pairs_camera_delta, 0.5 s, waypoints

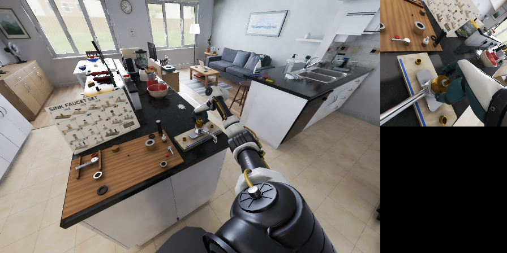R 61 -31 823, 0 78 63, -95 -20 25, 49, tips 15 14 124, 24 79 125, 6 78 125, -10 40 66, -21 39 59. Base. Head -42 38. Camera 624, 0 -78 -63

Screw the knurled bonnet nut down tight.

position x=+0 y=+0 z=+0 grip=-22 thumb thumb_x=+1 thumb_y=+25 thumb_z=-5 index index_x=-1 index_y=-15 index_z=-2 middle middle_x=+0 middle_y=-15 middle_z=-4 ring ring_x=+0 ring_y=+0 ring_z=-3 little little_x=+0 little_y=+0 little_z=-2 | base forward=+0 left=+0 turn_left=+0.0
